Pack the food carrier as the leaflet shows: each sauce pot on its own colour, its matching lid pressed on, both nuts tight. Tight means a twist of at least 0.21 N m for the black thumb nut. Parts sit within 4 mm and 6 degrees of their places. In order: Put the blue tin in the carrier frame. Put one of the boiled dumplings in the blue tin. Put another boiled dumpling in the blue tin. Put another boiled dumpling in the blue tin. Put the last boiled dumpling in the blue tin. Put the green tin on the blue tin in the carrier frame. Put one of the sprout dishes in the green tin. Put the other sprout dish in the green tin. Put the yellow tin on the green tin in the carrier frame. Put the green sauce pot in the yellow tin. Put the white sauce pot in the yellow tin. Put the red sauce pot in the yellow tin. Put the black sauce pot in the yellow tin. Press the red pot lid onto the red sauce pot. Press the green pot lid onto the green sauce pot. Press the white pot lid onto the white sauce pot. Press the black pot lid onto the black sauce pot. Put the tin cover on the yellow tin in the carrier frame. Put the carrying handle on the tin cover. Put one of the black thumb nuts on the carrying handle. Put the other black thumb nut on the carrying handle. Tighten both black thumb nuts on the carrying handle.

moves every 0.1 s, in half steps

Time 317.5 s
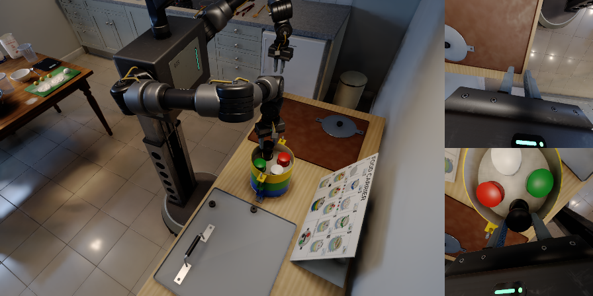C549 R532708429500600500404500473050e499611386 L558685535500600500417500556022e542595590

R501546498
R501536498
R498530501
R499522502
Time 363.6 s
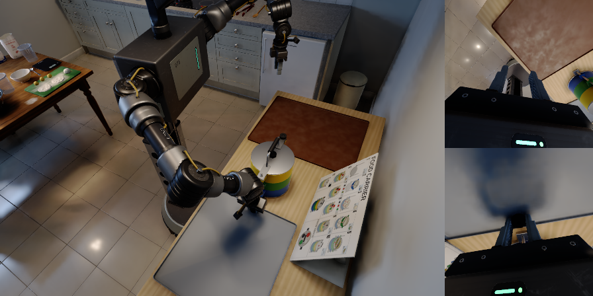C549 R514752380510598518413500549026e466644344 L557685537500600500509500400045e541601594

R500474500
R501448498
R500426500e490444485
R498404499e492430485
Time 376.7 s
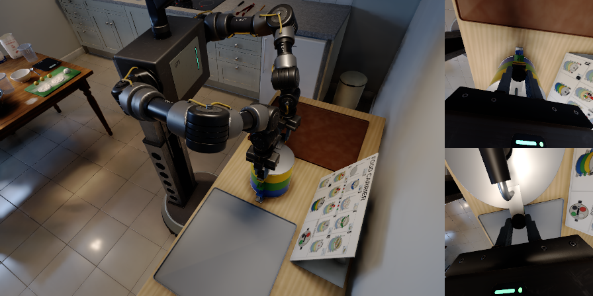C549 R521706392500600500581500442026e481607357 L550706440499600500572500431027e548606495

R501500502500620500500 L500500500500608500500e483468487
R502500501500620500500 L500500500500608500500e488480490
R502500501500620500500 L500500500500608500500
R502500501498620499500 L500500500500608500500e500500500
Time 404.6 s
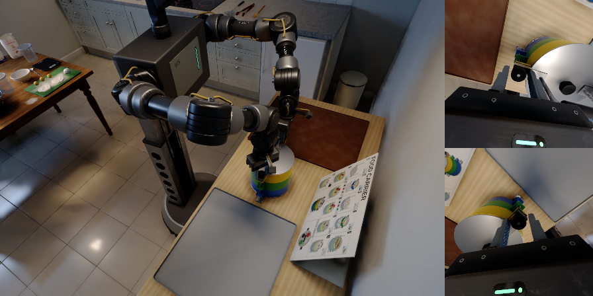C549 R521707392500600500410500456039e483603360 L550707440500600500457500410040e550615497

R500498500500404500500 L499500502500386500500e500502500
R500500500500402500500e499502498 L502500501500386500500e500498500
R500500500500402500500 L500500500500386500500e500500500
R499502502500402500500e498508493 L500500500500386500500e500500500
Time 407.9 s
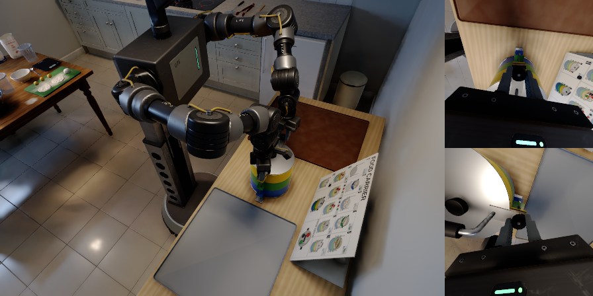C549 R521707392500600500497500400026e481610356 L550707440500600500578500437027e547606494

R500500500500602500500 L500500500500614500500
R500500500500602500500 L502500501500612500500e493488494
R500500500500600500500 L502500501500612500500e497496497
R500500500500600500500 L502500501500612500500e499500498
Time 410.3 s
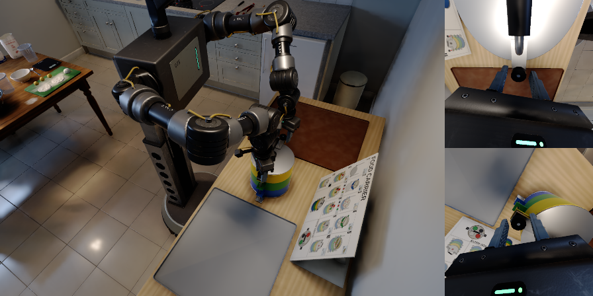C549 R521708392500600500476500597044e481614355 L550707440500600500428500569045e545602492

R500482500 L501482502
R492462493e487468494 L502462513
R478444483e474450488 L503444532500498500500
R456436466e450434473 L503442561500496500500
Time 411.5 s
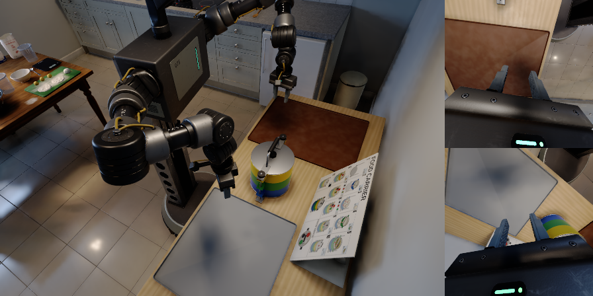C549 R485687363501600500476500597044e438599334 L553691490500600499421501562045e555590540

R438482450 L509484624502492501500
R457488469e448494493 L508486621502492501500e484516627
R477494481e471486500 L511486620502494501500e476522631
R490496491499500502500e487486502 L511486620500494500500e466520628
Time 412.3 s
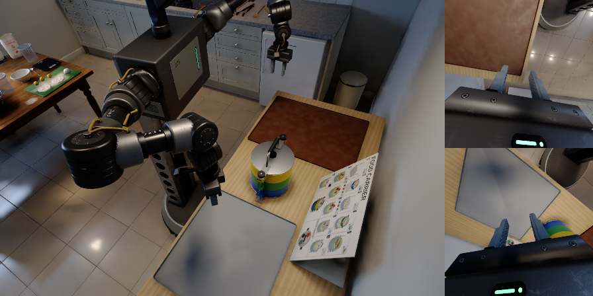C549 R477685357500600500476500597044e425598331 L556685534500600500416500554045e543595588

L503494532
L503498518
hold
hold
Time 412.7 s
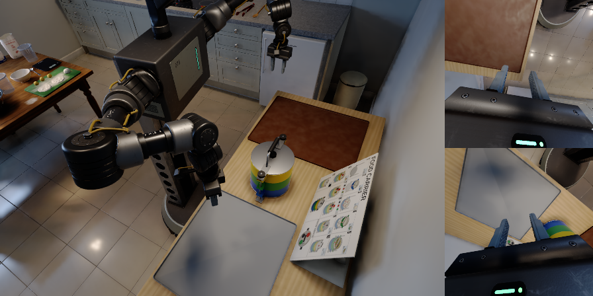C549 R477685357500600500476500597044e425598331 L557685537500600500416500554045e540596592

hold
hold
hold
hold
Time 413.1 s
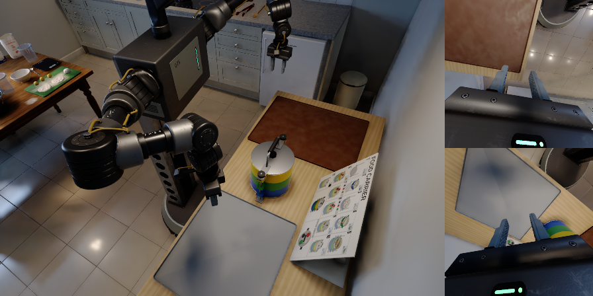C549 R477685357500600500476500597044e425598331 L557685537500600500416500554045e541596592

hold
hold
hold
hold
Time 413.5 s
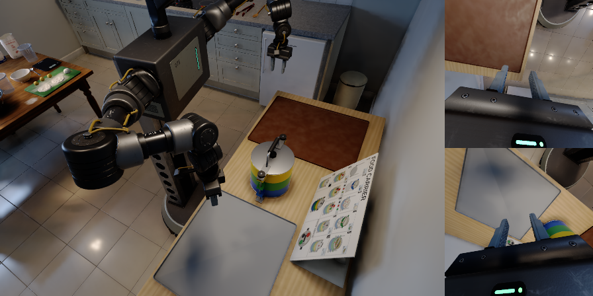C549 R477685357500600500476500597044e425598331 L557685537500600500416500554045e541596592

done
